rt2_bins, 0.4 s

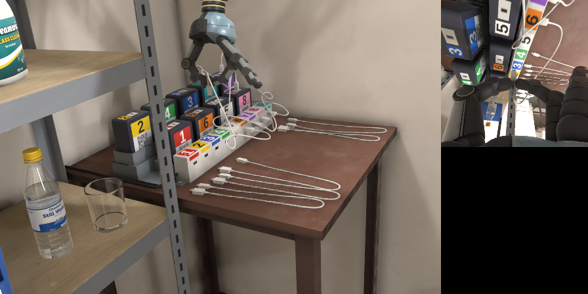R 737 -201 191, -1 32 -95, -100 -6 -1, 4, tips 0 -16 159, 30 117 164, 0 11 161, -30 122 159. Base. Camera 191 822 484, 43 -82 -37, -90 -43 -9

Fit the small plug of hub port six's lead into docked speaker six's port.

0 143 127 109 135 132 99 255 128 128 128 128 128 128 128 128 128 128 128 128 128 128 128
